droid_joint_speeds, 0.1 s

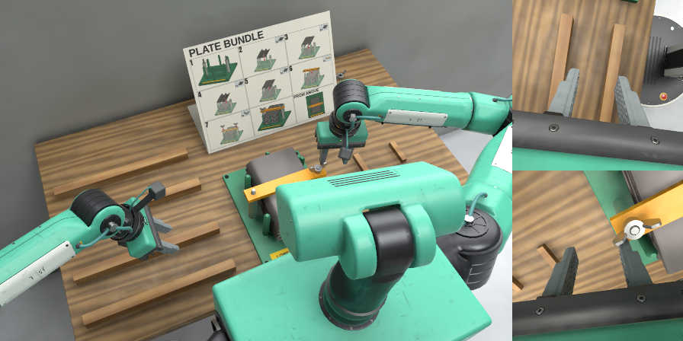R joints 73 62 -75 128 -96 94 -96, 447 -269 144, -1 1 -100, 34 94 1, 46. L joints 101 68 -106 137 -78 56 -28, 389 175 182, -2 -50 -87, -100 3 0, 41. Torso joints 624. Base. Camera -77 217 1100, 49 -26 -83, -42 -91 3

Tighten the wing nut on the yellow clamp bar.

[-0.02, -0.10, -0.02, 0.21, 0.01, 0.05, -0.09, 0.58, 0.00, 0.00, 0.00, -0.01, 0.01, 0.00, -0.02, 0.63, 0.000, 0.000, 0.000, 0.00]
